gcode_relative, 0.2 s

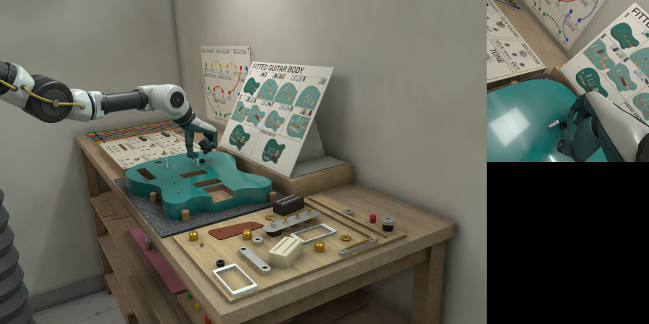R 676 -88 906, 1 0 -100, 98 18 1, 11, tips 18 28 106, 18 65 108, 6 44 75, -10 40 66, -22 39 59. Base. Camera 25 -1169 1272, 57 77 -30, 79 -61 -7

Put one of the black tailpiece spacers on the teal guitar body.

G91 G1 X0.9 Y-0.5 Z-12.0 A-0.2 B0.1 C-0.3 S11.1
